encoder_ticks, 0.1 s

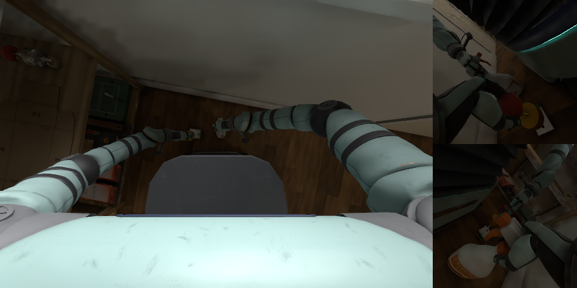R joints 62 22 -106 60 -34 -1 72, 356 -26 221, 5 0 -100, -2 100 0, 20, tips 12 24 104, 21 54 105, 3 58 105. L joints 32 31 -61 53 -52 27 35, 315 161 188, 8 -10 -99, -8 99 -11, 44, tips 13 -11 104, 18 -68 105, 4 -68 105. Torso joints 23. Base. Head 0 62. Camera 286 1 1034, -1 0 -100, 0 -100 0
2759,2300,841,2729,1667,2040,2869,20,12,24,104,21,54,105,3,58,105,2412,2405,1350,2654,1460,2356,2447,44,13,-11,104,18,-68,105,4,-68,105,23,0,0,2048,2048,2753

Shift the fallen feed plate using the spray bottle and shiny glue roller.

2762,2283,822,2738,1696,1993,2889,5,17,55,89,17,34,96,4,44,100,2419,2411,1348,2640,1456,2383,2428,29,16,-49,91,17,-44,100,5,-54,102,23,0,0,2048,2048,2753
